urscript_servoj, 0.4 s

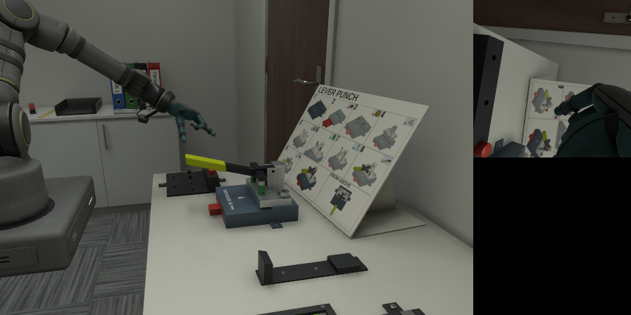R joints -99 38 -54 106 -41 34 43, 446 267 143, 35 -62 -71, 87 50 0, 60, tips 13 -10 103, 13 89 104, 5 36 63. Torso joints 502. Base. Camera 365 -678 385, 18 93 -31, 98 -20 -1
servoj([-1.7206, 0.6586, -0.9511, 1.8568, -0.7118, 0.5863, 0.7428])
rq_move(64)
set_thumb([0.013, -0.010, 0.103])
set_index([0.013, 0.089, 0.104])
set_middle([0.005, 0.036, 0.063])
set_torso([0.502])
set_base([0.000, 0.000, 0.0000])

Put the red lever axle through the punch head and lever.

servoj([-1.7039, 0.7186, -0.9498, 1.8798, -0.7173, 0.5221, 0.7913])
rq_move(96)
set_thumb([0.013, -0.001, 0.104])
set_index([0.012, 0.079, 0.105])
set_base([0.000, 0.000, -0.0001])
